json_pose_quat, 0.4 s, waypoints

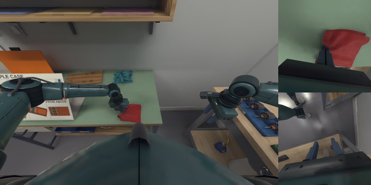R 329 -344 153, 0 1 -100, 100 -9 0, 42. L 442 114 15, 0 -10 -100, -14 -99 10, 2. Base. Head 0 48. Camera 108 0 576, 67 0 -74, 0 -100 0
{"right": {"position": [0.329, -0.344, 0.153], "rotation": [0.001, -0.738, -0.675, -0.003], "gripper": 0.042}, "left": {"position": [0.442, 0.114, 0.015], "rotation": [0.049, 0.996, -0.069, 0.006], "gripper": 0.002}, "base": [0.000, 0.000, 0.000], "head": [0.000, 0.837]}

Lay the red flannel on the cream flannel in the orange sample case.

{"right": {"rotation": [0.002, -0.739, -0.674, -0.003]}, "left": {"position": [0.443, 0.054, 0.160], "rotation": [0.078, 0.997, 0.001, 0.008], "gripper": 0.000}, "head": [0.001, 0.837]}
